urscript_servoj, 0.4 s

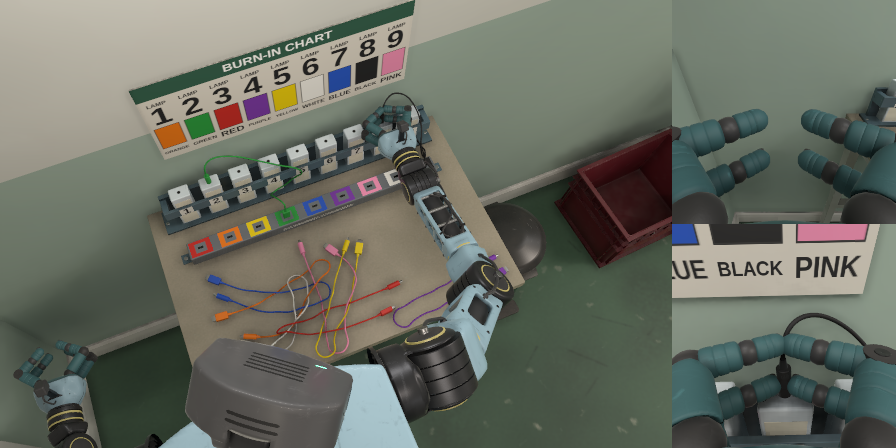R joints 25 41 -30 59 46 15 93, 687 -431 959, 100 -1 -4, -1 -100 -1, 0, tips 19 -6 108, 19 6 108, -19 10 107, -19 -10 108. L joints -30 91 -34 125 109 66 52, 416 365 976, 100 0 -9, 0 -100 0, 22, tips 19 19 109, 19 -19 109, -19 -19 109, -19 19 109. Torso joints 771. Base. Camera -39 -51 2125, 39 -14 -91, -37 -93 -1
servoj([0.4356, 0.7098, -0.5192, 1.0224, 0.8077, 0.2631, 1.6292]) # right
rq_move(255) # right
set_thumb([0.019, -0.006, 0.108]) # right
set_index([0.019, 0.006, 0.108]) # right
set_middle([-0.019, 0.010, 0.107]) # right
set_ring([-0.019, -0.010, 0.108]) # right
servoj([-0.5281, 1.5897, -0.6000, 2.1751, 1.8995, 1.1458, 0.9087]) # left
rq_move(205) # left
set_thumb([0.019, 0.019, 0.109]) # left
set_index([0.019, -0.019, 0.109]) # left
set_middle([-0.019, -0.019, 0.109]) # left
set_ring([-0.019, 0.019, 0.109]) # left
set_torso([0.771])
set_base([0.000, 0.000, 0.0000])

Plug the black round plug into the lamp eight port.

servoj([0.4090, 0.7062, -0.4862, 1.0539, 0.8152, 0.2469, 1.6035]) # right
set_thumb([0.019, -0.011, 0.107]) # right
set_index([0.019, 0.010, 0.106]) # right
set_middle([-0.019, 0.012, 0.106]) # right
set_ring([-0.019, -0.011, 0.106]) # right
servoj([-0.5272, 1.5910, -0.5990, 2.1763, 1.9022, 1.1445, 0.9075]) # left
set_base([0.000, 0.000, 0.0001])
